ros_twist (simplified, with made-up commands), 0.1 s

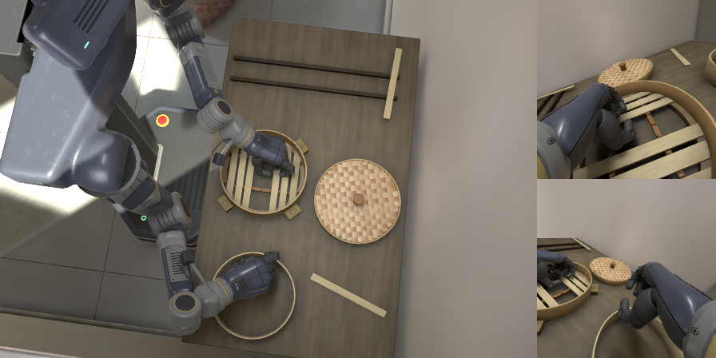R 379 -312 136, 20 48 -86, 87 32 38, 10, tips 17 29 106, 18 64 108, 6 44 74, -10 40 66, -21 39 59. L 384 -95 18, 25 -39 -89, -96 -3 -26, 9, tips 18 -30 107, 18 -64 107, 6 -43 74, -10 -40 65, -22 -40 58. Base. Camera 425 -422 1463, -4 21 -98, 99 14 -1

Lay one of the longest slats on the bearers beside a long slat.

right_twist: {linear: {x: 0.063, y: -0.017, z: -0.028}, angular: {x: -0.21, y: 0.06, z: 0.20}}
right_gripper: {position: 0.011}
right_thumb: {thumb_x: 0.000, thumb_y: 0.000, thumb_z: 0.000}
right_index: {index_x: 0.000, index_y: 0.000, index_z: 0.000}
right_middle: {middle_x: 0.000, middle_y: 0.000, middle_z: 0.000}
right_ring: {ring_x: 0.000, ring_y: 0.000, ring_z: 0.000}
right_little: {little_x: 0.000, little_y: 0.000, little_z: 0.000}
left_twist: {linear: {x: 0.001, y: 0.054, z: 0.059}, angular: {x: 0.01, y: -0.04, z: -0.08}}
left_gripper: {position: 0.009}
left_thumb: {thumb_x: 0.000, thumb_y: 0.000, thumb_z: 0.000}
left_index: {index_x: 0.000, index_y: 0.000, index_z: 0.000}
left_middle: {middle_x: 0.000, middle_y: 0.000, middle_z: 0.000}
left_ring: {ring_x: 0.000, ring_y: 0.000, ring_z: 0.000}
left_little: {little_x: 0.009, little_y: 0.005, little_z: 0.009}
cmd_vel: {linear: {x: 0.000, y: 0.000}, angular: {z: 0.00}}
